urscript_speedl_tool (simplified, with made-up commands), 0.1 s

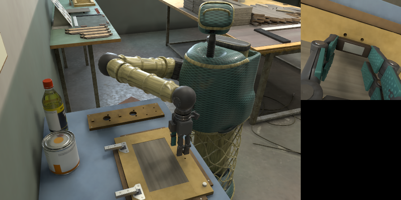R 116 703 777, -1 100 0, 30 0 -95, 52. Base. Camera 778, 0 53 85, 100 0 0

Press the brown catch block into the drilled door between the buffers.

speedl(in_tool([0.021, -0.001, 0.061, 0.00, 0.00, 0.00]), a=5)
rq_move(159)
set_base([0.000, 0.000, 0.00])
